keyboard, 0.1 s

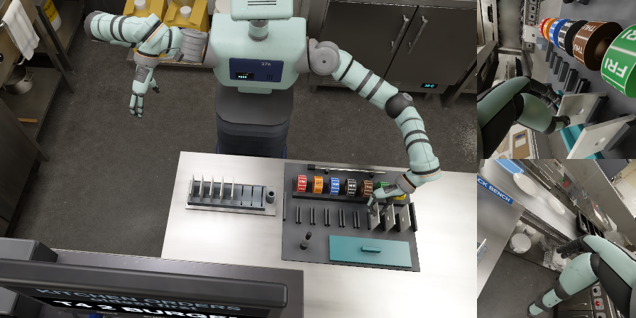R -256 886 696, 0 100 0, -45 0 -89, 81, tips 13 -10 103, 18 89 104, 3 90 105. L 448 1161 472, -5 85 -52, 100 0 -9, 10, tips 13 -28 104, 20 -51 105, 6 -51 105. Base. Camera 1249, 0 87 50, 100 0 0

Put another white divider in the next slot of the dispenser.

L> x7 thumb 0 -1 0 index 0 1 0 middle 0 1 0
